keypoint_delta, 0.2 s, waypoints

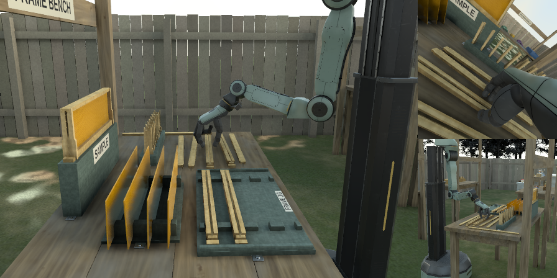R 1 412 1497, -2 100 0, -100 -2 -2, 33, tips 20 30 149, 31 82 150, 9 82 150, -14 49 79. Base. Camera 440, 0 26 97, 100 0 0

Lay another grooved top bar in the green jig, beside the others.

R499512500500500499500500499t500500500i500501500m500500500r500500500 B500500500
